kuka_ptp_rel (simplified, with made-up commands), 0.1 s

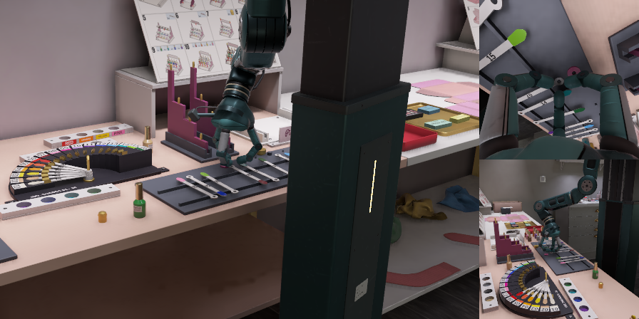R joints 45 0 72 19 -108 29, 253 -128 24, 0 0 -100, 27 -96 0, 20, tips 0 -18 136, 16 9 137, -16 9 137. Torso joints 835. Base. Camera -684 1039 564, 58 -74 -33, -78 -63 4

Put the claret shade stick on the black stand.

PTP_REL {A1 -0.04, A2 0.16, A3 -0.74, A4 -0.04, A5 0.58, A6 -0.17}
GRIP(20.1)
